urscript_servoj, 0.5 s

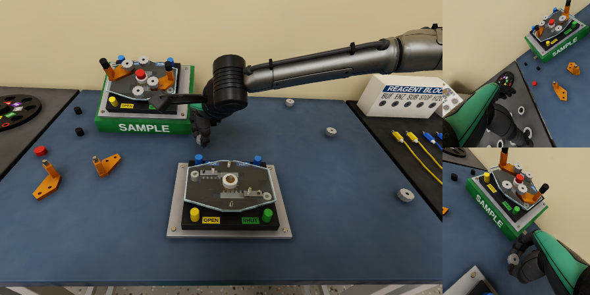R joints 127 40 -120 112 62 -57 79, 564 -102 37, 3 0 -100, 100 6 3, 19, tips 15 29 124, 24 62 125, 6 63 126, -10 41 59, -21 40 53. L joints 56 84 -23 117 82 -76 21, 497 346 153, 0 0 -100, -99 17 0, 96, tips 15 12 123, 21 -106 124, 4 -106 125, -13 -107 122, -28 -104 102. Torso joints 180. Base. Head -16 32. Camera 177 -24 378, 69 -23 -69, -26 -96 6
servoj([2.2152, 0.7056, -2.1000, 1.9537, 1.0879, -1.0024, 1.3870]) # right
rq_move(206) # right
set_thumb([0.015, 0.029, 0.124]) # right
set_index([0.024, 0.062, 0.125]) # right
set_middle([0.006, 0.063, 0.126]) # right
set_ring([-0.010, 0.041, 0.059]) # right
set_little([-0.021, 0.040, 0.053]) # right
servoj([0.9751, 1.4621, -0.4023, 2.0336, 1.4385, -1.3279, 0.3592]) # left
rq_move(0) # left
set_thumb([0.015, 0.012, 0.123]) # left
set_index([0.021, -0.106, 0.124]) # left
set_middle([0.004, -0.106, 0.125]) # left
set_ring([-0.013, -0.107, 0.122]) # left
set_little([-0.028, -0.104, 0.102]) # left
set_torso([0.180])
set_base([0.000, 0.000, 0.0000])
set_head([-0.2728, 0.5575])

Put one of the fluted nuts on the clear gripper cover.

servoj([2.2851, 1.0034, -2.0042, 2.0025, 1.7285, -0.7946, 0.1357]) # right
rq_move(244) # right
set_thumb([0.016, 0.041, 0.121]) # right
set_index([0.023, 0.056, 0.124]) # right
set_middle([0.006, 0.057, 0.123]) # right
set_ring([-0.010, 0.042, 0.056]) # right
set_little([-0.021, 0.041, 0.051]) # right
servoj([0.9751, 1.4635, -0.4017, 2.0333, 1.4398, -1.3274, 0.3585]) # left
set_head([-0.2755, 0.5563])
